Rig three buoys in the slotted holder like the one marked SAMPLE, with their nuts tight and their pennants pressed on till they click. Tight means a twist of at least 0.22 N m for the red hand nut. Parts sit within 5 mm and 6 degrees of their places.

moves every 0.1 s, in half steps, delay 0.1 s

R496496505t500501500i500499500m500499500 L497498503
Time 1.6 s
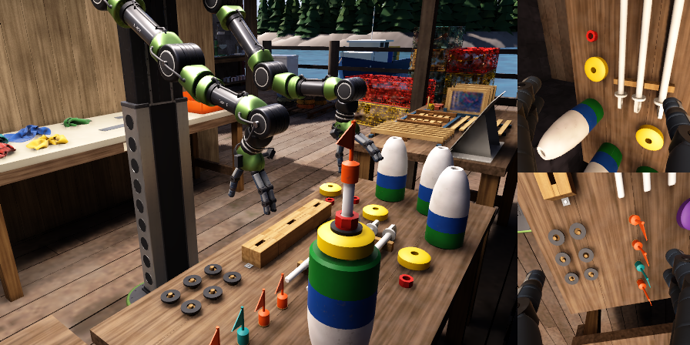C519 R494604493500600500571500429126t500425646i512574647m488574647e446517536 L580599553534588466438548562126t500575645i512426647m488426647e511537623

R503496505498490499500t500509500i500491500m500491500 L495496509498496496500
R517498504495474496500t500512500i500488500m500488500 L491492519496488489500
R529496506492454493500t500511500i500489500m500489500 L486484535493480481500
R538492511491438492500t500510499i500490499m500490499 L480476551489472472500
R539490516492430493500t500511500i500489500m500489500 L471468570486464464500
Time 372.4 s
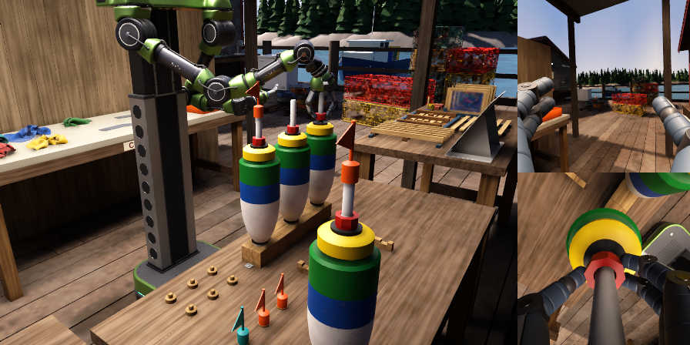C519 R558572617500600500400500494034t500475645i512526646m488525646e463550631 L507562760522462590597512481108t500563645i512438647m488438646e411575767

R496498499500406500500t500497500i500504500m500504500
R496498499500372500500t500496500i500504500m500505500
R497496500501362498500t500494500m500505500
R497496500503360500500t500496500m500503500
R499496502503368500500t500504500i500496500m500496500
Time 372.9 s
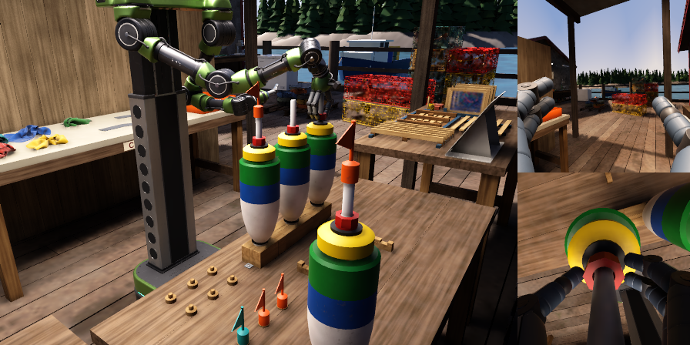C519 R558572616499600499443499418045t500468645i512530646m488530646e468539624 L507562760522462590597512481108t500563645i512438647m488438646e411575767

R496496502504410498500t500511500i500489500m500489500
R496496502503466497500t500511500i500489500
R496498499500536500500t500503499i500498499m500499500
R496500499500590500500t500507497i500496498m500496498
R497500500500624500500t500513495i500493497m500491497
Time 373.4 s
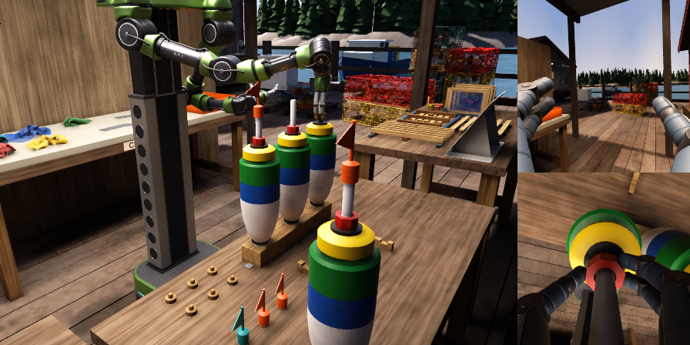C519 R558572616499600500455499411033t500475645i512524646m488526646e469535623 L507562760522462590597512481108t500563645i512438647m488438646e411575768

R497500500498636499500i500492498m500488497
R497498500498640499500t500513496i500491498m500486497
R497498500500634497500t500510497i500493498m500489497
R499496502500594497500t500504499i500498499m500496499
R499496502500542497500t500499500i500501500m500501500
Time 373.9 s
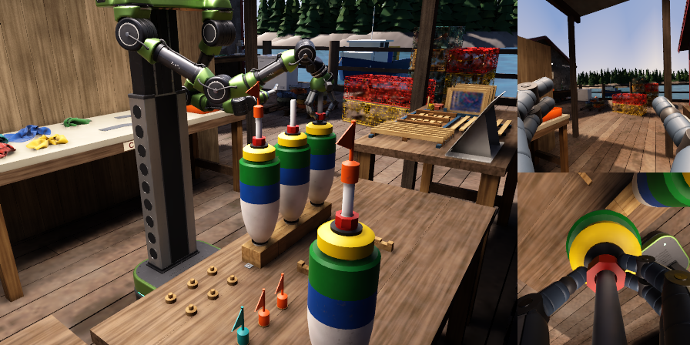C519 R558572616500600500401500490032t500476644i512523646m488526646e463550630 L507562760522462590597512481108t500563645i512438647m488438646e411575767

R497498500500470500500t500498500i500503500m500503500
R496498499500412500500t500497500i500504500m500503500
R496498499500374500500t500496500i500505500m500504500
R497498500501362498500
R497498500501360498500t500497500m500501500
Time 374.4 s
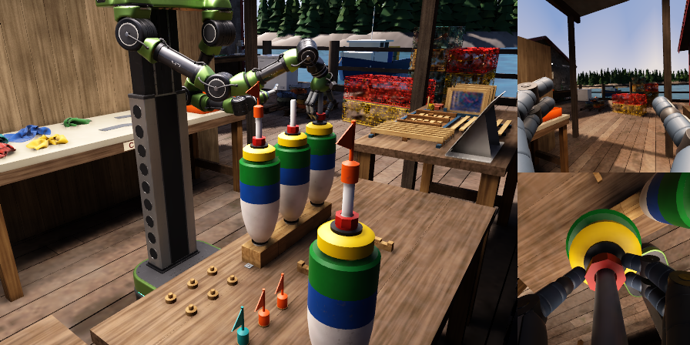C519 R558572616499600499424499435041t500471645i512528646m488530646e466544626 L507562760522462590597512481108t500563645i512438647m488438646e411575767

R497496503501366498500t500502501i500498501m500497500
R497496503501406498500t500509501i500490501m500488500
R496496502503458500500t500502500i500498500m500498500
R496498499501530498500t500501500m500499500
R497498497500586500500t500505499i500496499m500498500
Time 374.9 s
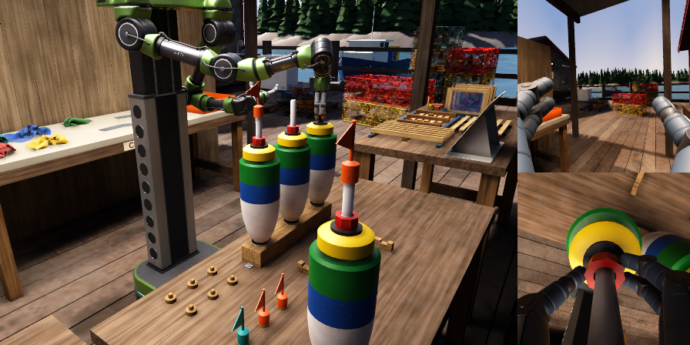C519 R558572617500600500471500404036t500473645i512526647m488526647e471531622 L507562760522462590597512481108t500563645i512438647m488438646e411575767

R496500499500622500500t500511497i500491498m500492498
R497498500500634500500t500516495i500487497m500488497
R497500500500638497500t500514495m500489497
R499498502500636497500t500515495i500487497m500489497
R499498502500600497500
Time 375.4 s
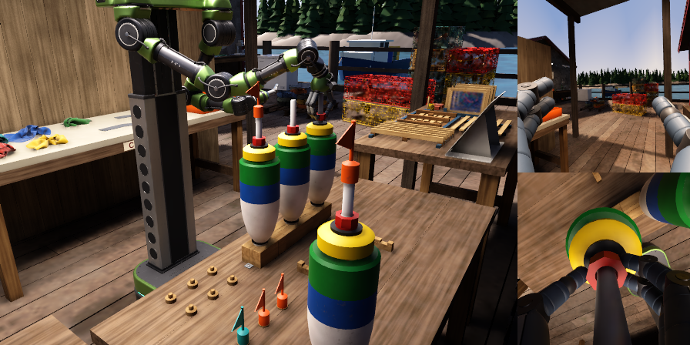C519 R558572616499600500404499474033t500476645i512526646m488525646e463549629 L507562760522462590597512481108t500563645i512438647m488438646e411575767

R499496502500554497500
Rt500513496
Rt500510498i500490498m500492498
hold
Rt500510497
Rm500493498
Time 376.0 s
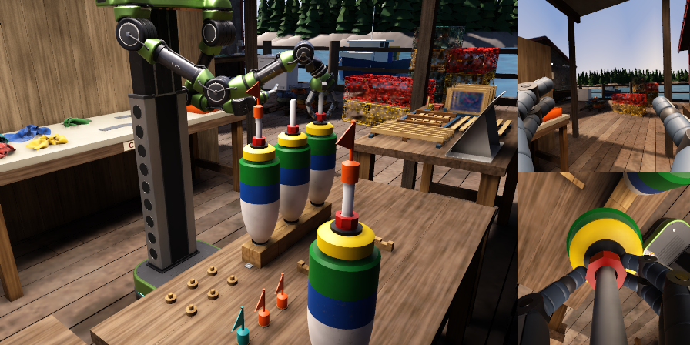C519 R558572617500600500400500497033t500475645i512525647m488525646e463551631 L507562760522462590597512481108t500563645i512438647m488438646e411575767

Rt500507498i500494499m500496499
R496498499500498500500t500501500i500499500m500499500
R496498499500480500500t500499500i500501500m500501500
R496498499500434500500t500497500i500503500m500503500
R497498500500392500500t500497500i500504500m500504500
R497498500500368500500t500495500i500505500m500506500
R497498500503362500500i500503500m500504500
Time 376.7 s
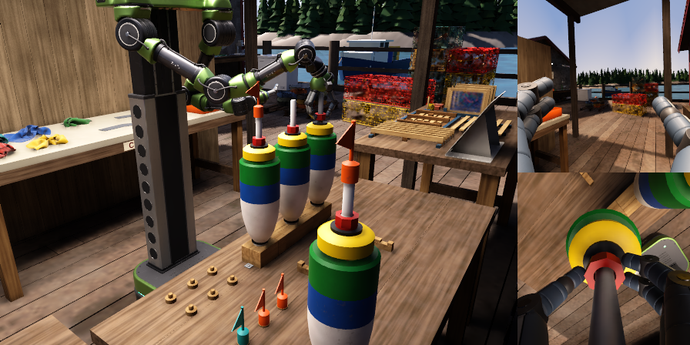C519 R558572617499600499411499454040t500471646i512529647m488528647e465546627 L507562760522462590597512481108t500563645i512438647m488438646e411575767

R497498500503360500500
R496496502503378500500t500508500i500492500m500492500
R496496502501426498500t500502500i500498500m500499500
R496496502501488498500t500507498i500495499m500495499
R497498500500554500500t500505500i500495500m500495500
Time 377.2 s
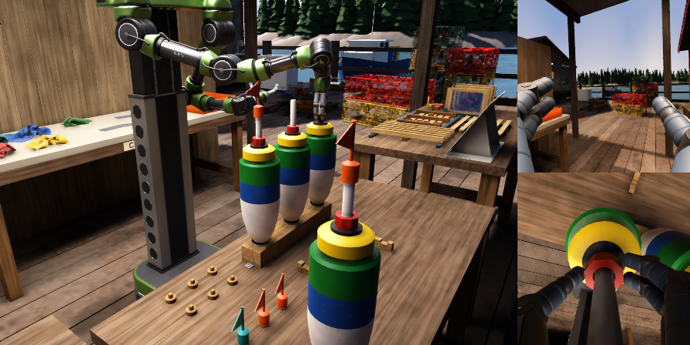C519 R558572617500600500477500403038t500472646i512527647m488527647e471529622 L507562760522462590597512481108t500563645i512438647m488438646e411575767

R497500497500602500500m500495500
R496500499500628500500t500501500i500498500m500499500
R497500500500638497500t500507498i500494498m500497499
R497500500500640497500t500513495i500489496m500493497
R500500500500626497500t500509497i500492498m500494498
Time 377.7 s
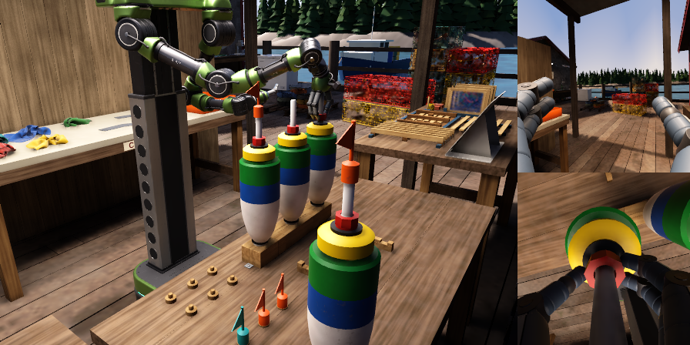C519 R558572616499600500412499452033t500475645i512526647m488524646e464548628 L507562760522462590597512481108t500563645i512438647m488438646e411575767

R500498500500580497500t500501500i500498500m500499500
R499498502498520499500t500497501i500501501m500503501
R497498500500450500500t500496501i500503501m500504501
R496498499500398500500t500495500i500504500m500505500
R496498499500370500500t500494500i500506500m500506500
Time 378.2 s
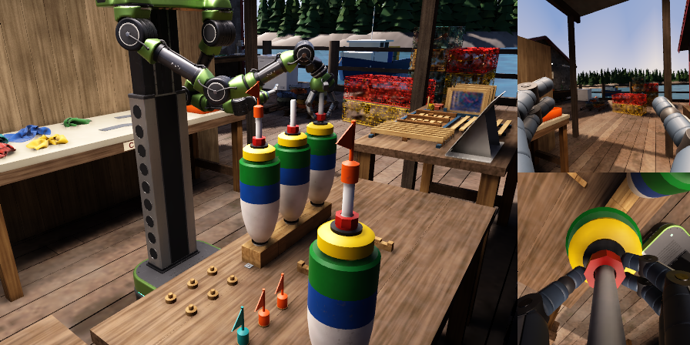C519 R558572617499600500403499476037t500472646i512527648m488526647e464548628 L507562760522462590597512481108t500563645i512438647m488438646e411575767

R497498500501360498500i500504499
R496496502501360498500
R496496502501374498500t500507500i500491499m500494500
R496496502503420500500t500504500i500498500m500498500
R497496503503480500500t500506499i500495499m500496500
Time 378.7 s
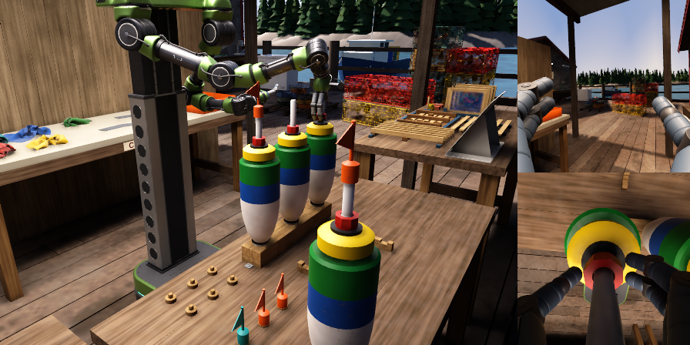C519 R558572617500600499471499404041t500470646i512528647m488529646e471530622 L507562760522462590597512481108t500563645i512438647m488438646e411575767

R497498500500548500500t500504500i500496500m500496500
R497498497500598500500t500505500i500495500m500495500
R496500499500628500500t500499500m500499500
R497500500500638497500t500504498i500498499m500497499
R497500500500640497500t500511497i500494498m500493498
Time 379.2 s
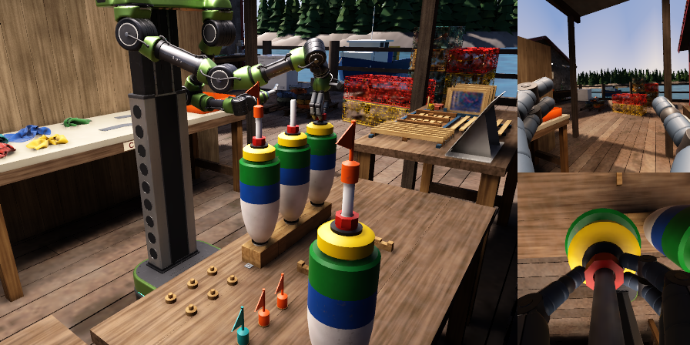C519 R558572616499600500426499432035t500473646i512524647m488526647e465545626 L507562760522462590597512481108t500563645i512438647m488438646e411575767

R499498502500628497500t500510497i500495498m500494498
R499496502500584497500t500502500i500499500m500499500
R499496502498528499500t500497501i500501501m500501501
R497498500500456500500t500496501i500503501m500503501
R496498499500402500500t500495500i500504500m500504500
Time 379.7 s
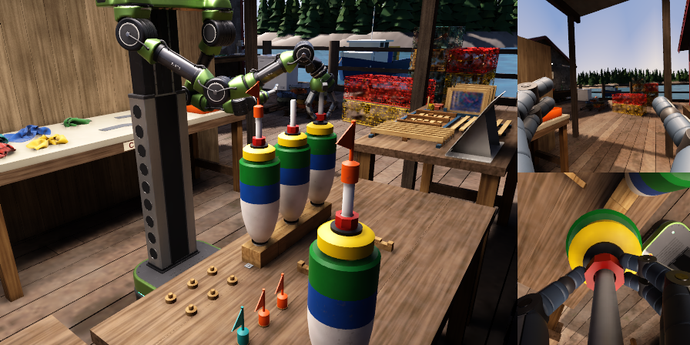C519 R558572617500600500400500491036t500473646i512525647m488527647e463550630 L507562760522462590597512481108t500563645i512438647m488438646e411575767

R496498499500370500500t500495500i500506500m500505500
R497498500501362498500m500503500
R497498500501360498500
R496496502501372498500t500506500i500493500m500493500
R496496502501416498500i500495500m500495500
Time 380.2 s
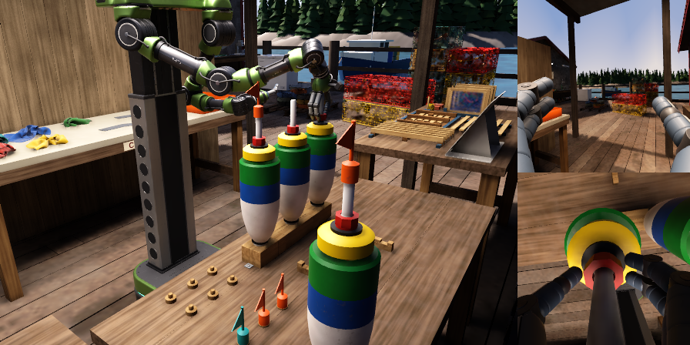C519 R558573616499600499453499412046t500468646i512531647m488531647e470534623 L507562760522462590597512481108t500563645i512438647m488438646e411575767

R497496503503472500500t500506499i500495499m500495499
R497498500500542500500t500504500i500496500m500495500
R497498497500594500500t500501500i500499500m500494500
R496500499500626500500t500503499i500498499m500498499
R497498500501636498500t500509497i500495498m500494498
